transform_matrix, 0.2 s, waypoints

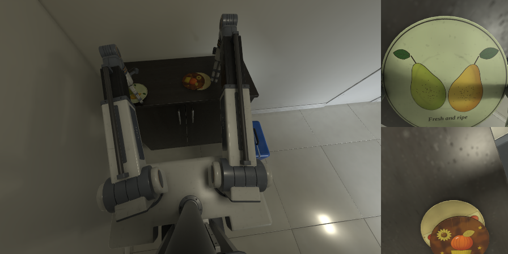R 645 -241 97, -1 1 -100, -91 41 1, 126, tips 0 -92 134, 12 91 136, -12 91 135. L 577 270 47, 0 0 -100, -82 -57 0, 126, tips 0 84 140, 12 -83 142, -12 -82 141. Camera 24 -7 635, 44 -5 -90, -11 -99 0
right matrix: -0.412 -0.911 -0.005 0.645 -0.911 0.412 0.007 -0.241 -0.005 0.008 -1.000 0.097; gripper: 0.126; thumb: 0.000 -0.092 0.134; index: 0.012 0.091 0.136; middle: -0.012 0.091 0.135
left matrix: 0.573 -0.819 0.002 0.577 -0.819 -0.573 0.003 0.270 -0.002 -0.004 -1.000 0.047; gripper: 0.126; thumb: 0.000 0.084 0.140; index: 0.012 -0.083 0.142; middle: -0.012 -0.082 0.141

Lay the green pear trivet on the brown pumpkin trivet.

right matrix: -0.408 -0.913 -0.005 0.644 -0.913 0.408 0.005 -0.241 -0.002 0.006 -1.000 0.097; index: 0.012 0.092 0.135; middle: -0.012 0.092 0.135
left matrix: 0.560 -0.829 0.003 0.593 -0.829 -0.560 -0.001 0.215 0.002 -0.001 -1.000 0.047; thumb: 0.000 0.078 0.144; index: 0.012 -0.076 0.145; middle: -0.012 -0.079 0.143
